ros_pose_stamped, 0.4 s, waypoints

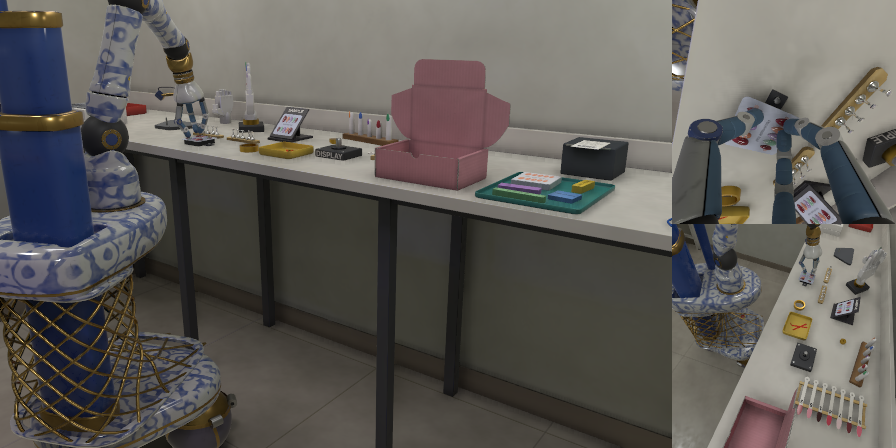R 499 -25 842, 19 -8 -98, 90 -39 20, 19, tips 0 -35 147, 7 4 147, -7 4 147. Base. Camera -1297 -922 1153, 92 24 -30, 24 -97 -1
pose: {position: {x: 0.4985, y: -0.0255, z: 0.8415}, orientation: {x: 0.833, y: 0.544, z: 0.055, w: 0.086}}
gripper: {position: 0.0186}
thumb: {thumb_x: 0.0000, thumb_y: -0.0349, thumb_z: 0.1466}
index: {index_x: 0.0071, index_y: 0.0041, index_z: 0.1468}
middle: {middle_x: -0.0075, middle_y: 0.0045, middle_z: 0.1466}
base: {forward: 0.0000, left: 0.0000, turn_left: 0.000}

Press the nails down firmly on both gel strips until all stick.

pose: {position: {x: 0.4991, y: -0.0260, z: 0.8378}, orientation: {x: 0.834, y: 0.544, z: 0.052, w: 0.080}}
gripper: {position: 0.0183}
thumb: {thumb_x: 0.0000, thumb_y: -0.0364, thumb_z: 0.1464}
index: {index_x: 0.0066, index_y: 0.0041, index_z: 0.1466}
middle: {middle_x: -0.0073, middle_y: 0.0042, middle_z: 0.1465}
